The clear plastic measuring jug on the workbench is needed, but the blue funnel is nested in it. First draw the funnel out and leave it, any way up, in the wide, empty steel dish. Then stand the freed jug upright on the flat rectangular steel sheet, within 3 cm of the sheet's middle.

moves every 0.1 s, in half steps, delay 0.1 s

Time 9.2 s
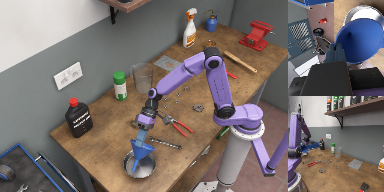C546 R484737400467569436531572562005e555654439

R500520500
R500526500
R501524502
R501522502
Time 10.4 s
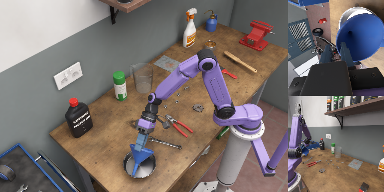C546 R484744400467569435531572562024e550656439

hold
hold
hold
hold
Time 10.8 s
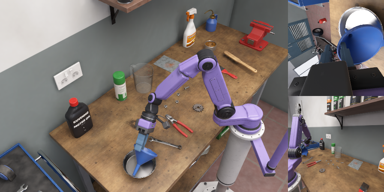C546 R484744400467569435531572562024e550656439

R506488513
R511476530503500500500
R506474559506504498500
R502478586509506498500
R495482603513506497500
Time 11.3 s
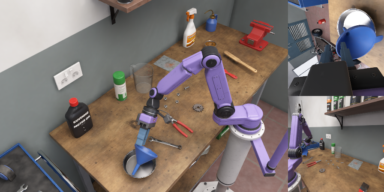C546 R486740407467571437532571563024e554655442

R492488609515506496500
R489492611516508495500
R489492611518508496500
R489492611518506496500
